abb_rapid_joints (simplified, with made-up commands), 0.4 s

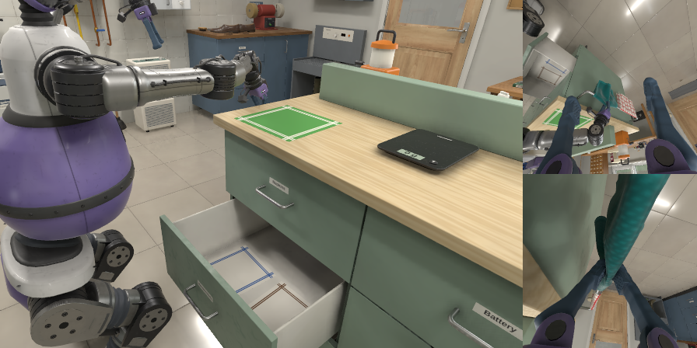R joints 86 -3 -88 40 68 -71 46, 709 -21 824, 40 0 -91, -1 100 0, 8. L joints 139 58 -108 117 113 -83 30, 421 239 1060, 30 -16 -94, 47 88 0, 100. Torso joints 111. Camera -92 -981 1222, 56 68 -47, 78 -63 3
T_ROB_R: MoveAbsJ [85.7,-2.7,-87.6,40.4,68.3,-71.3,45.8], v10, fine, tool0;
T_ROB_R: g_MoveTo 8.0;
T_ROB_L: MoveAbsJ [138.5,58.1,-107.6,117.4,113.2,-82.9,30.2], v10, fine, tool0;
T_ROB_L: g_MoveTo 100.0;
Set_torso [111.5];

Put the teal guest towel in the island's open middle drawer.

T_ROB_R: MoveAbsJ [88.8,-2.0,-85.8,42.6,69.5,-75.7,45.9], v150, fine, tool0;
T_ROB_R: g_MoveTo 4.4;
T_ROB_L: MoveAbsJ [138.2,58.3,-107.8,117.8,112.7,-82.5,30.4], v10, fine, tool0;
Set_torso [115.4];
